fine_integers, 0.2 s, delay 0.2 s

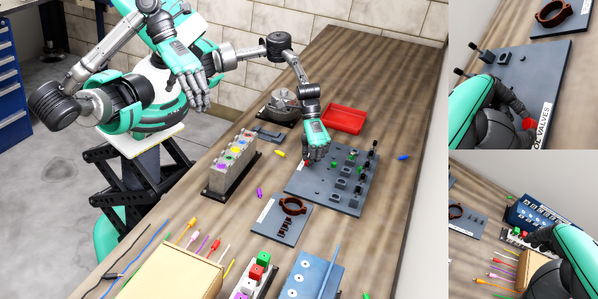R 430 -253 1239, 0 0 -100, 100 0 0, 96, tips 15 -12 123, 21 106 124, 4 106 125, -13 107 122, -28 104 102. L 591 158 909, 0 0 -100, -84 55 0, 6, tips 15 -31 125, 16 -60 126, 6 -44 74, -10 -40 66, -22 -39 60. Base. Camera 1051 -952 1744, -48 67 -57, 78 62 7
42975,-25300,123875,-22212,-22212,6,9600,1498,-1203,12307,2110,10564,12424,396,10632,12533,-1253,10667,12163,-2814,10435,10223,59096,15821,90928,14901,-27614,-16,607,1491,-3089,12456,1554,-6027,12639,627,-4365,7424,-985,-4007,6553,-2162,-3924,5993,0,0,0

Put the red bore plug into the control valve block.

42981,-25282,123872,-22212,-22214,8,9600,1492,-1200,12307,2113,10562,12425,393,10631,12533,-1256,10666,12164,-2816,10434,10224,59042,15835,91004,14898,-27608,-25,0,1683,-4557,11949,1819,-4533,12090,627,-4366,7125,-985,-4007,6253,-2062,-3924,5693,-2,21,3
